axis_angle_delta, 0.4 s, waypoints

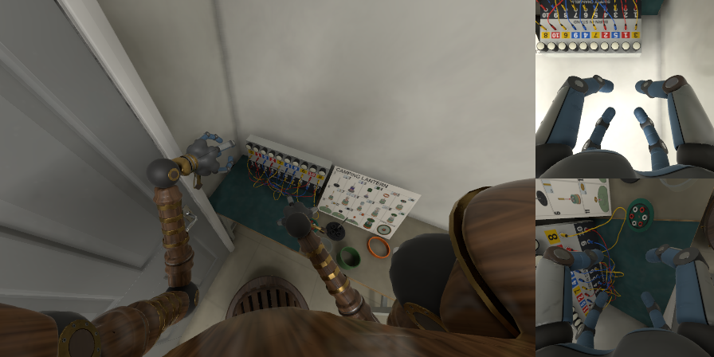R 431 -215 217, 47 -24 -85, -7 95 -30, 106, tips 0 -63 179, 63 0 179, 0 63 178, -63 0 178. L 648 66 488, 71 -52 -48, 15 77 -62, 60, tips 0 40 179, 40 0 179, 0 -40 178, -40 0 179. Base. Head -10 54. Camera 105 -13 1014, 57 -11 -81, -18 -98 0

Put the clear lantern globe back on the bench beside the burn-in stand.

right position: -9.5 -9.3 -7.3; rotation: 0.65 0.75 0.07 28.4; gripper: 11.4; thumb: 0.0 -0.4 0.0; index: 0.5 0.0 0.0; middle: 0.0 0.4 0.0; ring: -0.5 0.0 0.0
left position: 0.0 -0.1 0.0; gripper: 6.0; thumb: 0.0 0.0 0.0; index: 0.0 0.0 0.0; middle: 0.0 0.0 0.0; ring: 0.0 0.0 0.0
base: 0.0 0.0 0.0
head: 0.0 -0.1
